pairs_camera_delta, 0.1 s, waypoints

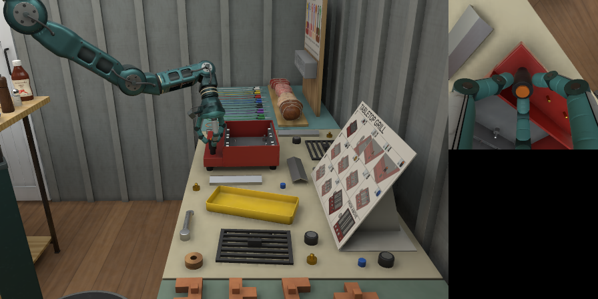R -43 -33 1412, 2 92 40, -27 -37 89, 30, tips 0 -24 152, 20 11 152, -21 12 152. Base. Camera 627, -3 -92 -39

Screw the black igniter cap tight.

position x=+0 y=+1 z=+0 rotation rx=-0.3 ry=-13.6 rz=-6.3 grip=+2 thumb thumb_x=+0 thumb_y=+0 thumb_z=+0 index index_x=+2 index_y=+1 index_z=+0 middle middle_x=-1 middle_y=+0 middle_z=-1
